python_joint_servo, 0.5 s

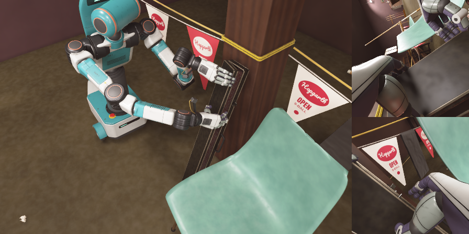R joints 103 -3 -77 36 133 -47 13, 747 230 640, -50 79 -35, 87 47 -17, 66, tips 15 6 122, 21 87 123, 4 88 123, -13 89 119, -28 95 102. L joints 69 15 -14 119 -25 -96 -42, 698 305 773, 30 87 -39, -95 28 -11, 93, tips 15 11 122, 22 -104 119, 6 -102 123, -11 -107 119, -28 -103 97. Torso joints 23. Camera 1444 -438 1583, -59 37 -72, 55 83 -3
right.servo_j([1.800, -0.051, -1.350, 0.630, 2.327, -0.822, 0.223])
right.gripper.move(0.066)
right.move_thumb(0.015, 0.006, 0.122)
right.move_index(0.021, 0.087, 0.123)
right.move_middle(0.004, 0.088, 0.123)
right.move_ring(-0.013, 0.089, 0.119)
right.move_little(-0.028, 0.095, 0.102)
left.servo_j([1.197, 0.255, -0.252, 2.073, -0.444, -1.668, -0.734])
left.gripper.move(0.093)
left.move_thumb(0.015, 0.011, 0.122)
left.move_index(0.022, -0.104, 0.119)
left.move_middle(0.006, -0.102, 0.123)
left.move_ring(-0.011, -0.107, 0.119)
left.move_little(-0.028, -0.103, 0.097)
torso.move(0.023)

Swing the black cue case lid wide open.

right.servo_j([1.777, -0.036, -1.290, 0.599, 2.369, -0.927, 0.161])
right.gripper.move(0.043)
right.move_thumb(0.015, 0.018, 0.122)
right.move_index(0.021, 0.075, 0.123)
right.move_middle(0.004, 0.077, 0.123)
right.move_ring(-0.012, 0.075, 0.119)
right.move_little(-0.028, 0.080, 0.106)
left.servo_j([1.086, 0.306, -0.166, 2.214, -0.220, -1.530, -0.776])
left.gripper.move(0.085)
left.move_thumb(0.007, -0.022, 0.122)
left.move_index(0.021, -0.080, 0.123)
left.move_middle(0.005, -0.083, 0.124)
left.move_ring(-0.011, -0.096, 0.122)
left.move_little(-0.028, -0.102, 0.098)
